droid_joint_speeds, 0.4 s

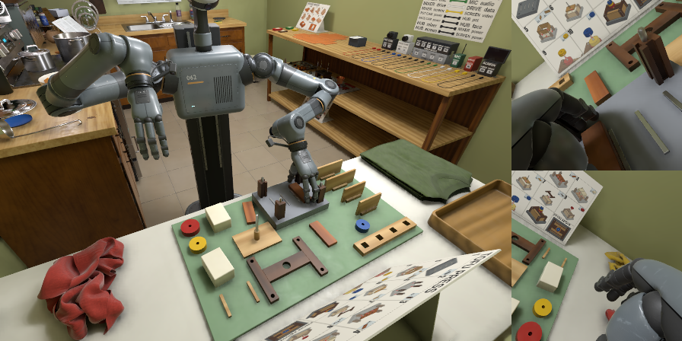R joints 50 77 -15 117 -105 94 -137, 494 -205 307, 0 0 -100, 100 0 0, 96, tips 17 -13 122, 29 106 123, 6 107 125, -18 107 121. L joints 28 69 -47 129 29 -75 78, 533 212 61, 1 -2 -100, -98 -19 -1, 96, tips 17 13 122, 29 -106 123, 6 -109 125, -13 -40 67. Torso joints 620. Camera 1155 -154 672, -76 25 -60, 31 95 0

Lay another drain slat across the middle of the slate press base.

[0.01, -0.01, -0.01, -0.01, 0.00, 0.00, -0.01, 0.00, 0.000, 0.000, 0.000, 0.000, 0.000, 0.000, 0.000, 0.000, 0.000, 0.000, 0.000, 0.000, 0.33, 0.04, 0.16, -0.04, 0.43, -0.19, -0.15, 0.00, 0.000, 0.000, 0.000, 0.000, 0.000, 0.000, 0.000, 0.005, -0.002, 0.000, 0.000, 0.000, -0.002]
